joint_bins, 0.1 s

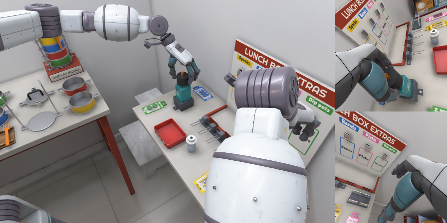R joints 53 29 -37 108 29 -96 41, 713 -131 1100, 0 0 -100, 100 0 0, 119, tips 21 -14 152, 30 130 154, 6 130 155. L joints 64 63 -68 83 101 -51 -44, 698 417 952, 0 0 -100, -63 78 0, 62, tips 21 -17 153, 30 -99 155, 5 -99 154. Torso joints 568. Base. Camera 348 -366 1576, 23 68 -70, 92 -38 -7

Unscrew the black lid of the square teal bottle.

127 128 128 128 128 128 128 255 128 128 128 128 128 128 128 128 128 124 118 141 115 129 103 96 134 128 128 128 128 128 128 128 128 128 129 128 128 128
